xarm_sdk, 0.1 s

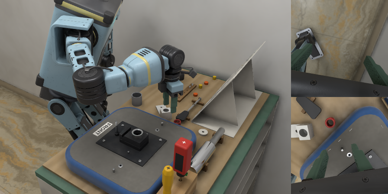R 422 -387 992, 1 -1 -100, 47 -88 2, 50. L -24 279 340, -4 9 -100, 50 87 6, 110. Base. Camera 399 -1354 1648, -6 84 -54, 100 7 0
right.set_servo_cartesian([422.1, -386.9, 991.5, 179.1, -0.3, 27.9])
right.set_gripper_position(385)
left.set_servo_cartesian([-24.3, 279.3, 340.5, 176.7, -4.7, 150.3])
left.set_gripper_position(850)
base.move(0.0, 0.0, 0.0)

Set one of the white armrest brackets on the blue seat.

right.set_servo_cartesian([417.2, -341.2, 965.1, 179.6, -0.3, 23.1])
left.set_servo_cartesian([-24.1, 279.4, 340.5, 176.7, -4.7, 150.3])
